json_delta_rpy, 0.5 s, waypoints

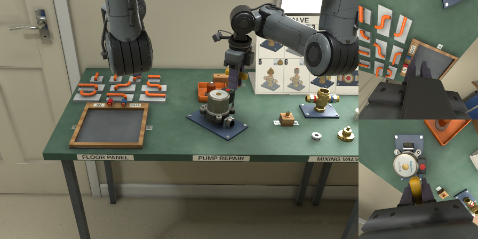R 238 -84 156, 0 1 -100, 83 -56 0, 21. L 299 240 168, 0 0 -100, -98 -20 0, 16. Base. Camera -767 89 701, 83 1 -56, 1 -100 0

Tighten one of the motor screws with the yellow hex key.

{"right": {"position": {"x": 0.4, "y": -0.1, "z": -2.6}, "rotation": {"roll": 0.0, "pitch": 0.1, "yaw": -0.1}, "grip": 0.16}, "left": {"position": {"x": 0.1, "y": 0.0, "z": 0.1}, "rotation": {"roll": 0.0, "pitch": 0.0, "yaw": -0.7}}, "base": {"forward": -0.1, "left": 0.3, "turn_left": 0.0}}
